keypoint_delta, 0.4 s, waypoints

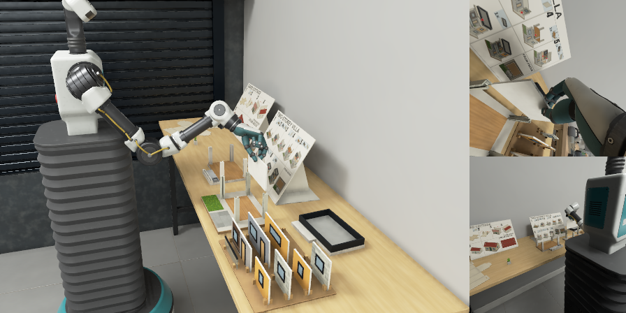R 84 574 1370, 21 83 -52, 96 -8 27, 0, tips 14 40 124, 23 55 125, 6 56 125, -10 43 56, -22 42 51. Base. Camera 788, 0 38 92, 100 0 0

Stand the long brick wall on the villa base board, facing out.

R500508503495498495504498497t501514495i499492497m499493496r500500500l500500500
